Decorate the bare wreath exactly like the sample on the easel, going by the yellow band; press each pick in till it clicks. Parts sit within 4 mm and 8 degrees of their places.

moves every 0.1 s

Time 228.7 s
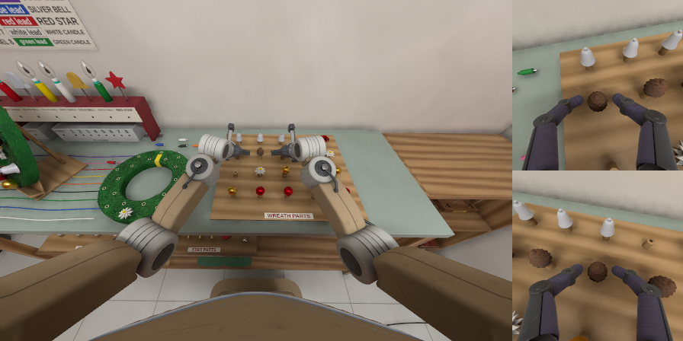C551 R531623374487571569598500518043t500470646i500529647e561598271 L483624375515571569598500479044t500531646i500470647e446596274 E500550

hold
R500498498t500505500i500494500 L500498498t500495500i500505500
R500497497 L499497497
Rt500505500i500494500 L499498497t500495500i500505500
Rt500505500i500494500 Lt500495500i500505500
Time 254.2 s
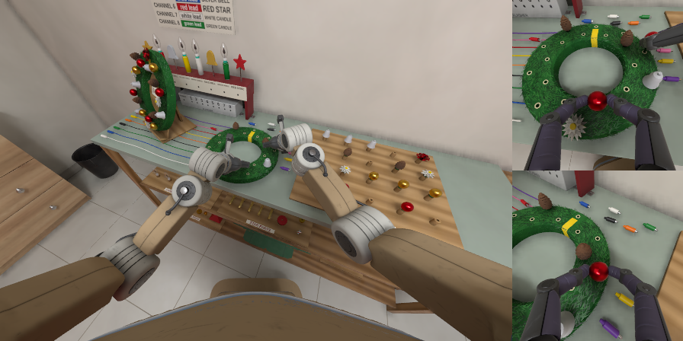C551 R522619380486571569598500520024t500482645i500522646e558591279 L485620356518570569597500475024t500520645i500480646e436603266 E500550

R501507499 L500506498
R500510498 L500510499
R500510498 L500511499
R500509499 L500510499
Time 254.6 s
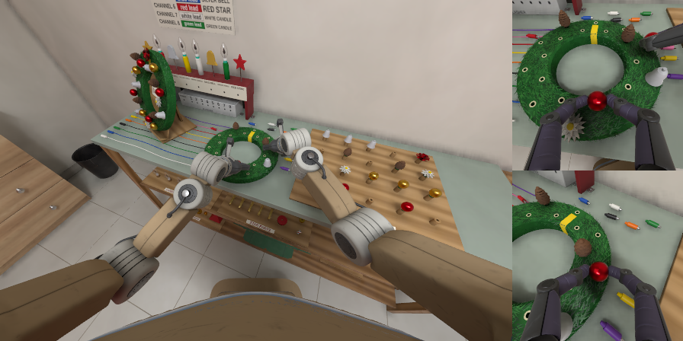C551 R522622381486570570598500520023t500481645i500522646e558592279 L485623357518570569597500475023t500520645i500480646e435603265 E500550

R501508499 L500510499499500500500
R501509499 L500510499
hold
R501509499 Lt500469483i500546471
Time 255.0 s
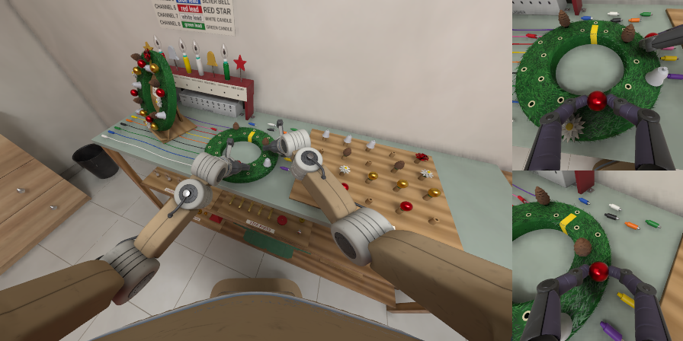C551 R522623382486570570598500520023t500481645i500522645e557592280 L485624358518570569597500475023t500519644i500479646e436604266 E500550

R501509499
Rt500532482i500454472
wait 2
R501506499t500517493i500473490 L500505499t500483493i500527489
R501503499t500499500i500499500 L500503498t500499500i500501500
Rt500498500i500501500 L500502499t500502500i500498500
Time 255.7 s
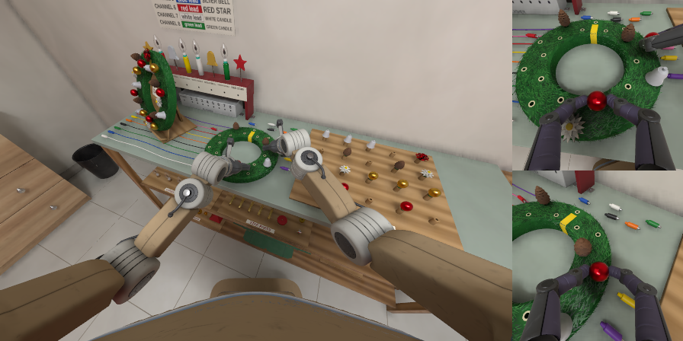C551 R522623381486570570598500520025t500481645i500523646e557592279 L485623357518570569597500475025t500520644i500478646e436603266 E500550

R501501499t500496500i500503500 L499501499t500504500i500497500
R501488498t500497500i500503500 L500489498i500497500
R502475498 L500477496t500502500
R511470500501502500500t500499500i500501500 L500471492
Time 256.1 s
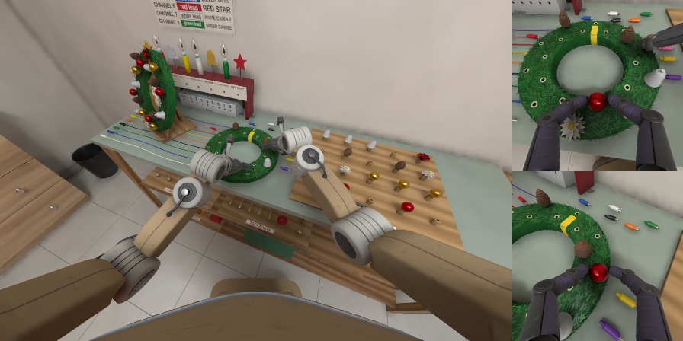C551 R522619380486571569598500520032t500477645i500526646e558591279 L485620356518571568597500475032t500524644i500475646e436603265 E500550

R523471504500504500500t500497500 L500471486500501500500t500502501i500498500
R538481508499506500500t500496501i500501501 L499480478t500503501
R547491510499507500500 L499491471499501500500
R552498511500508499500 L499497468499502500500t500502501
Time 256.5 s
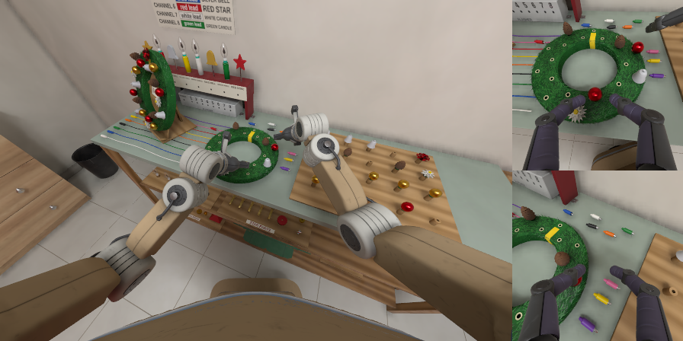C551 R536612384491571570599500512037t500473646i500527646e562590281 L484612348519571568596500474036t500526645i500473646e432603265 E500550

R552499511500508499500t500499500 L499499467i500499500
R551499511500508500500 L498500467499501501500
R548499510500507500500 L498500468499502501500
R537498507500506499500 L499499472
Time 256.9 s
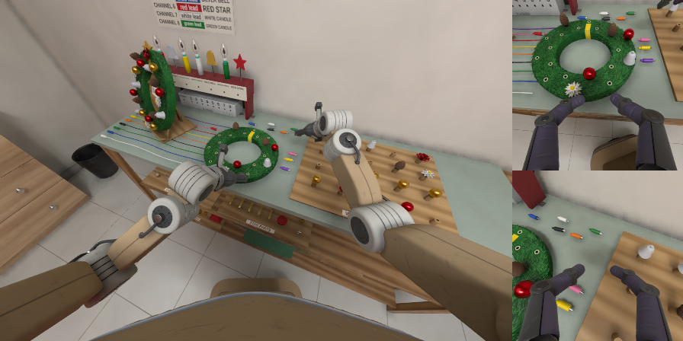C551 R557612389499571570600500502038t500472646i500527647e568589283 L483612335520571567596500471038t500528646i500473646e423604263 E500550

R527498505500504499500e512494506 L500499476
R514498502500502500500 L500499485
R505498500500501500500
hold
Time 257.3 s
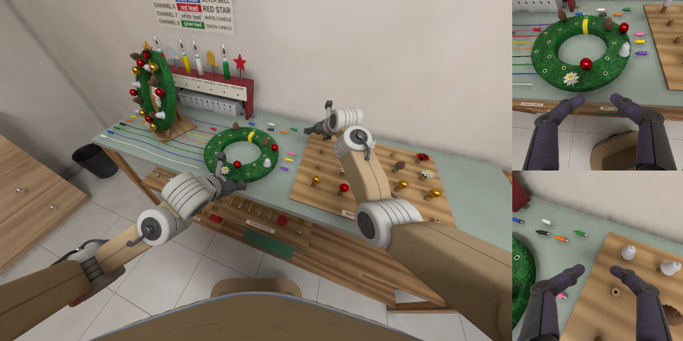C551 R564612390502572570600500498038t500472646i500527647e571588284 L483612329520572567596500471038t500528646i500473646e418602264 E500550

hold
hold
B501494497
B502483491
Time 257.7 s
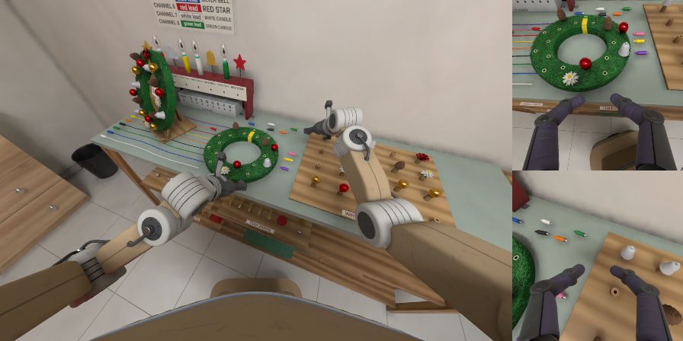C551 R565612390502572570600499498038t500472646i500527647e572588284 L484612329521572567596500470038t500528646i500473646e419603264 E500550

B503470484
Ri500501500 B504457477
B505448471
B505441467
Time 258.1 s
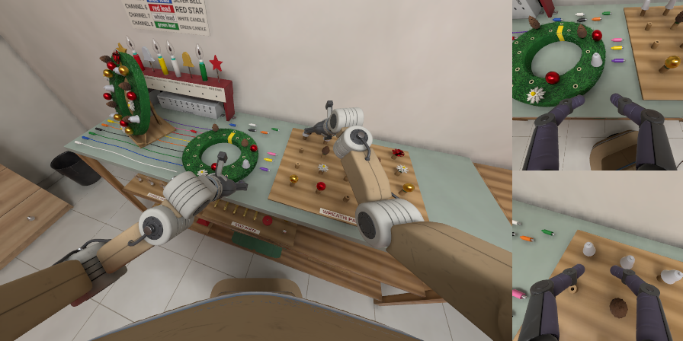C551 R565612390502572570600500497038t500472646i500527647e571588284 L484612329520572567596500470038t500528646i500473646e419602264 E500550

B505435464
B506432463
B506433463
B505438466
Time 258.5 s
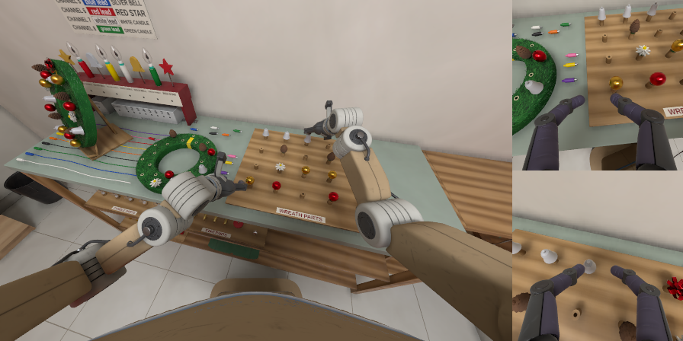C551 R564612390502572570600500498039t500472646i500528647e570588284 L483612329520572567596500470038t500528646i500473646e418602264 E500550

B505442468
B505451473
B504462479
B502474486
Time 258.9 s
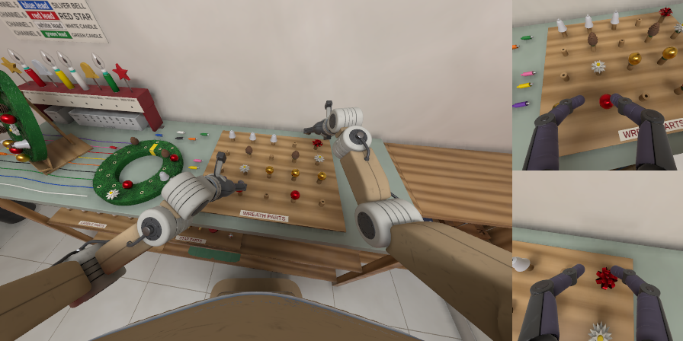C551 R564612390501572570600500498039t500472646i500528647e570588284 L483612329520572567596501471038t500528646i500473646e417603263 E500550

B501487493
hold
hold
R500499499
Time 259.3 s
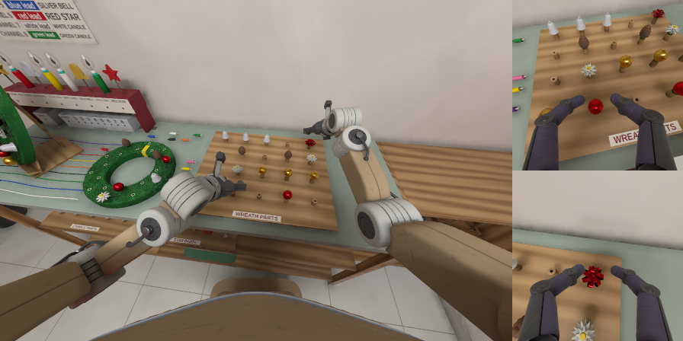C551 R564612390502572570600500498039t500472646i500528647e571588284 L483612329520572567596500471038t500528646i500473646e418603263 E500550

hold
hold
hold
hold
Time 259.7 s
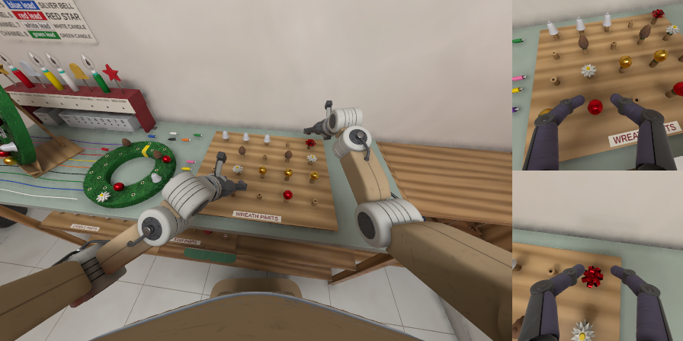C551 R564612390502572570600500498039t500472646i500528647e571588284 L483612329520572567596500471038t500528646i500473646e418603264 E500550

R496506499501500500500t500491500i500509500 L497505498501500500500t500503500i500497501
R492514499502499500500 L495512498
R493520498 L496518498501500499500t500503500i500497500
R496522498 L498519498
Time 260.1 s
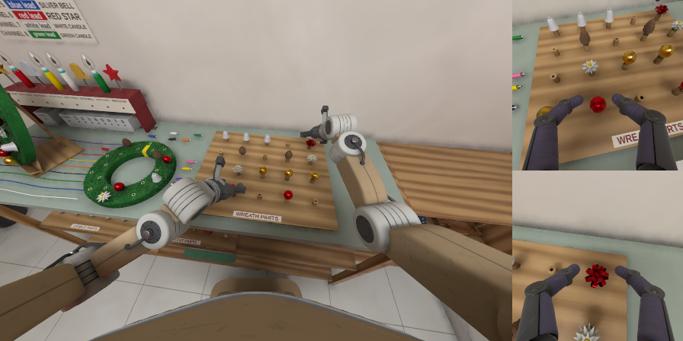C551 R562617390501571571600500498055t500464646i500535647e570590282 L482617329521571567596500471044t500530646i500470647e415603262 E500550

R499521498 L499518498
R500517499 L500514498
R500510499 L500508498
hold
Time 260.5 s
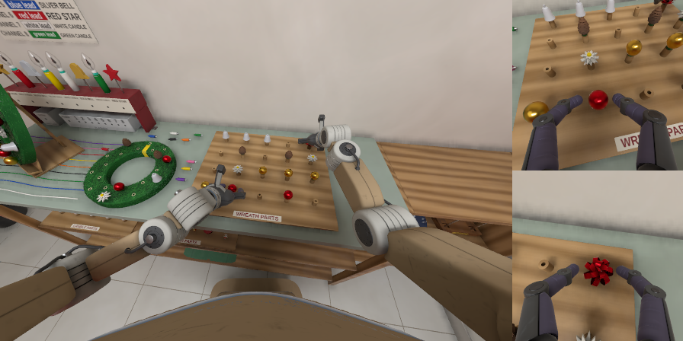C551 R562625390501571571600500498056t500463646i500536647e570591281 L482623329521571567596500471045t500531646i500469646e412602261 E500550

hold
R500498498
hold
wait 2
R501498499 L502499499
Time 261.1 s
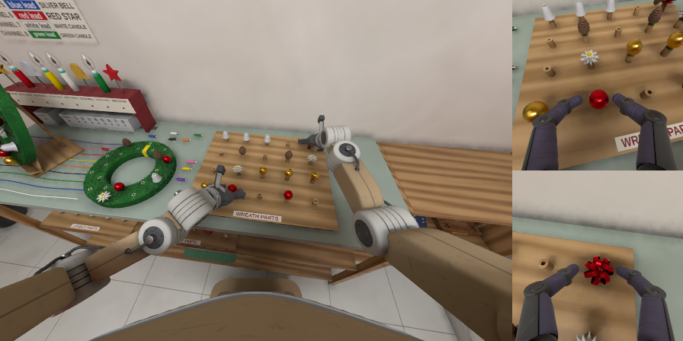C551 R562625390501571571600500499056t500463646i500536647e570591281 L482623329521571567596500471045t500531646i500469646e412602261 E500550

R502498499
L502498499
hold
hold
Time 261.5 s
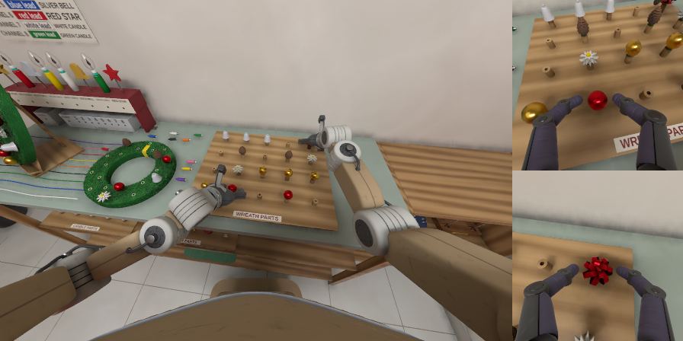C551 R562625390501571571600500499056t500463646i500536647e570591281 L482623329521571567596500471045t500531646i500469646e412602261 E500550

hold
Rt500505500i500495500 Lt500495500i500505500
hold
Rt500505500i500495500 Lt500495500i500505500
Rt500501500i500499500 Lt500495500i500505500
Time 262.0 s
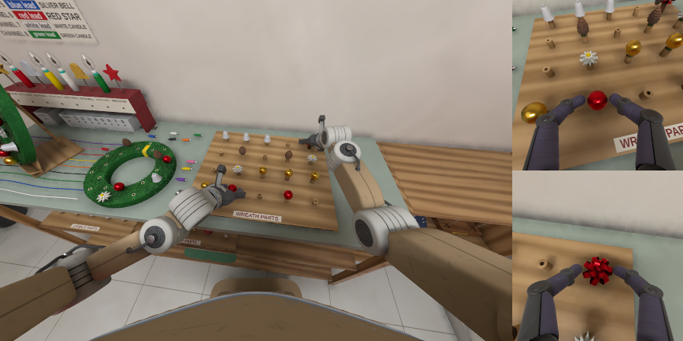C551 R562625390501571571600500499047t500468646i500532647e570591281 L482623329521571567596500471035t500526646i500474646e412602261 E500550

Rt500508499i500488498 Lt500495500i500505500
Rt500502500i500497500 Lt500495500i500505500
Rt500508498i500488497 Lt500495500i500505500
Rt500514496i500479494 Lt500493498i500509497
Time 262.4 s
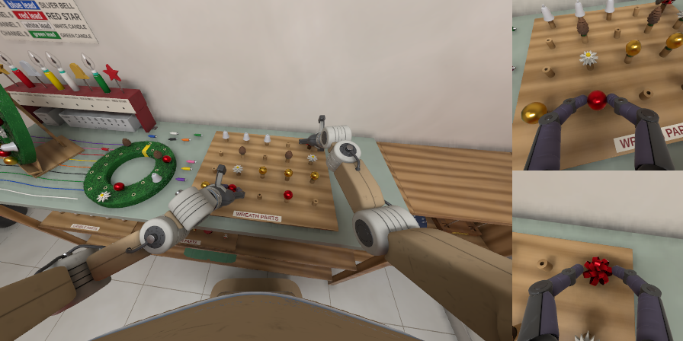C551 R562625390501571571600500499041t500471646i500528646e570591281 L482623329521571567596500471027t500521647i500477647e412602261 E500550

Lt500481492i500528488
Rt500513497i500483495 Lt500470483i500543474
Rt500509498i500488497 Lt500467481i500546471
Rt500506499i500493499 Li500547471
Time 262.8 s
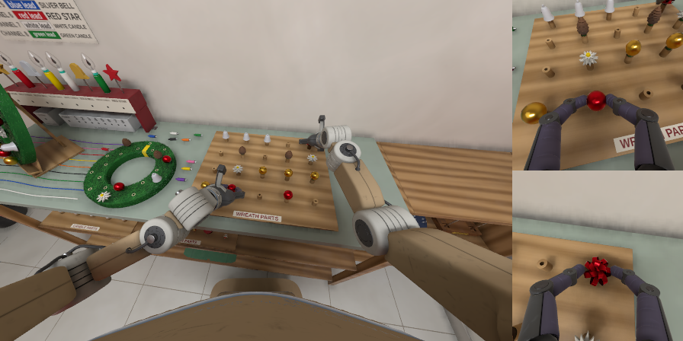C551 R562625390501571571600500499037t500472645i500526646e570591281 L482623329521571567596500471023t500518645i500479646e412602261 E500550

R500495498t500504499i500496499 L500496498
R500489498t500502500i500498500 L500490498t500469483
R500484499i500499500 L500485498
R500482499t500501500 L500483498
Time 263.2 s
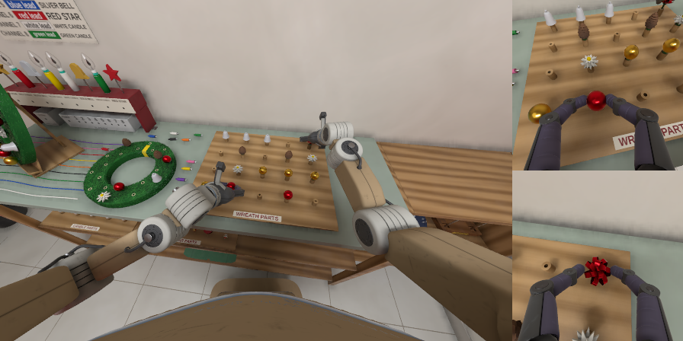C551 R562621390501570571600500499038t500472646i500527646e570591281 L482620329521571567596500470023t500518645i500479646e413603261 E500550

R500476499t500501500i500500501 L501478499
R500468499 L501469499
R493465498500499500500i500499500 L499466505500499500500
R480468494500497500500i500498499 L498469517500498500500
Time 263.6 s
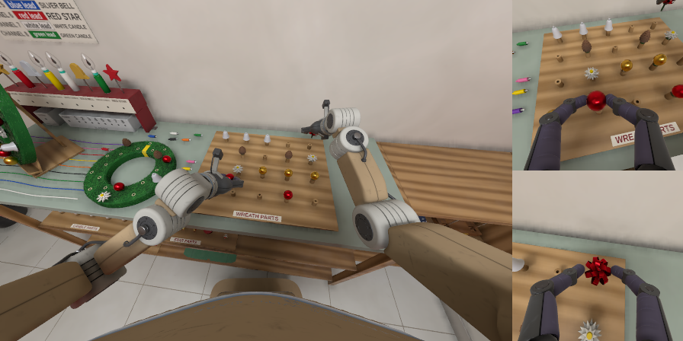C551 R560609390500570571600500500039t500472646i500527647e570589283 L482608331521571567596499471023t500518645i500479646e418603264 E500550

R465478491499494500500 L496478529501497501500
R456489489500493500500 L494489538501496501500
R450496488500492500500i500499500 L493495543501496500500
R452499487500492501500e486500498 L494498543501496500500
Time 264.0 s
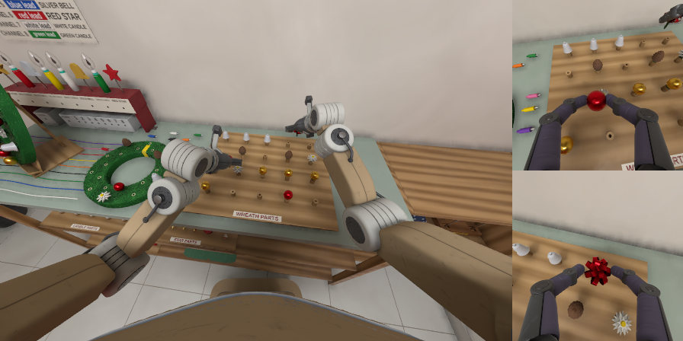C551 R542605386493571570600500510038t500472646i500527647e564588283 L480604347517571568597500476023t500518645i500479646e430602268 E500550

R459499489500492501500 L494499538501496500500
R469499491500494500500 L495499530
R480499494500496500500 L497498518501498500500
R491498496 L499498508
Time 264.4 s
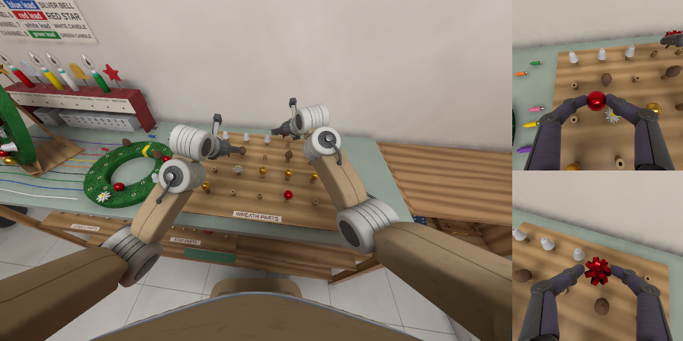C551 R530605383488571570599500517039t500472646i500528647e560588282 L478604358515571569598500479023t500518645i500479646e437599271 E500550

R498498498
hold
hold
B501502501
B503509506
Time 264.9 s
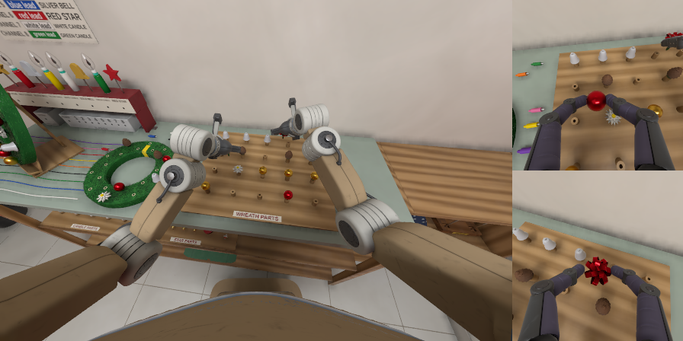C551 R530605383488571570598500517039t500472646i500528647e560588282 L478604358515571569598500479023t500518645i500479646e436599272 E500550

B506520513
B509531520
B512541526
B514550532
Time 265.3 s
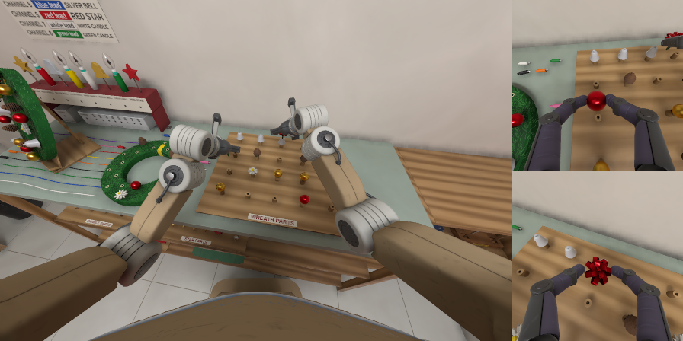C551 R529605383487571570598500518039t500472646i500528647e559588282 L477604359514571569598500479023t500518645i500479646e436599271 E500550

B515557536
B517562539
B518566542
B518569544
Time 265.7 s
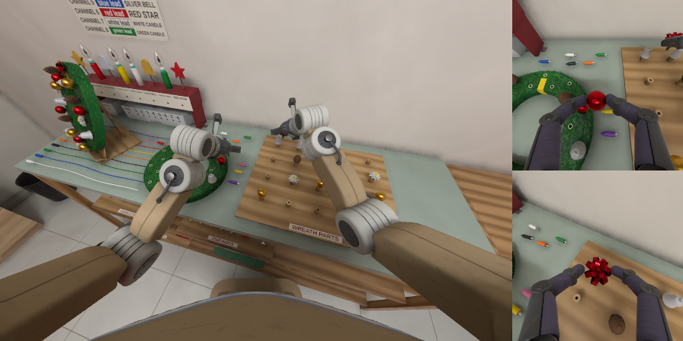C551 R530605383487571570598500517039t500472646i500528647e559588282 L478604358515571569598500479023t500518645i500479646e436599271 E500550

B518568543
B518565542
B516560539
B515556536
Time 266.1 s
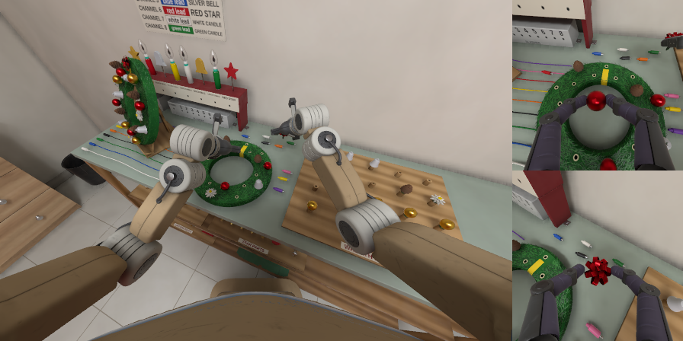C551 R530605382488571570598500517039t500472646i500528647e560588282 L478604358515571569598500479023t500518645i500479646e437599271 E500550

B513549531
Li500547470 B511539524
B508529518
B505518512
